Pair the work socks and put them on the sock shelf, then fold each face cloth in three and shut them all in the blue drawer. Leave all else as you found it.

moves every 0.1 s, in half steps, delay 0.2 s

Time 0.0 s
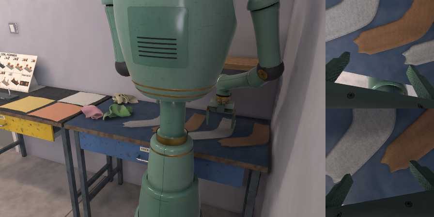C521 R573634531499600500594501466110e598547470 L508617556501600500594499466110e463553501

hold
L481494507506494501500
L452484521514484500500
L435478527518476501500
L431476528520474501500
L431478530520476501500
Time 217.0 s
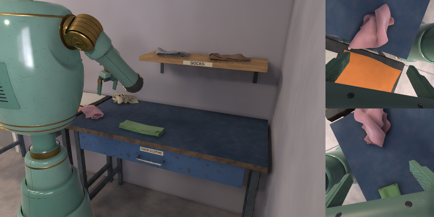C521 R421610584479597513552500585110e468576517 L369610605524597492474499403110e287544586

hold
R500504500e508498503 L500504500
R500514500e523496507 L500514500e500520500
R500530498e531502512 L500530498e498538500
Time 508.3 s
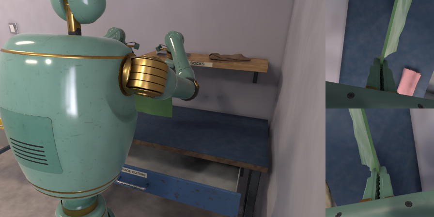C521 R512582563497591541534463586003e525572481 L458581586530592527465537414003e386564538

hold
hold
hold
hold
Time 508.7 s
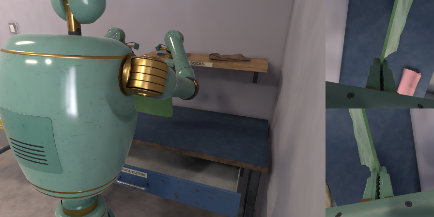C521 R512581563498591540534463586003e525571482 L458581586530592527465537414003e386564538

hold
hold
hold
hold
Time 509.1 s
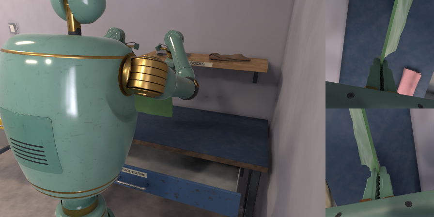C521 R512581563498591540534463586003e525571482 L458581586530592527465537414003e386564538

hold
hold
hold
R505512507498500500500 L501512506
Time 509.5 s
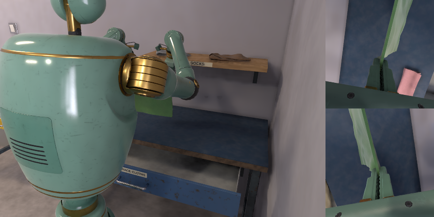C521 R512581563498591540534463586003e525571482 L458581586530592527465537414003e386564538

R508526515 L504526513
R508532517 L504532515
R506532517 L504530513
R505530511 L503526508
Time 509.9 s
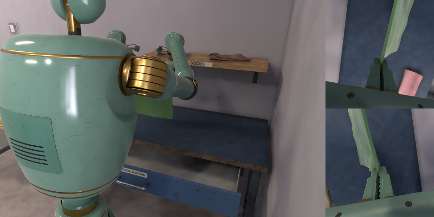C521 R512584564498592539534464587003e524571482 L458584587530592527465537414003e387566537

R505530505 L501524506502500500500
R505532505 L501526504
R505530505 L502524502
R504516503 L500514502
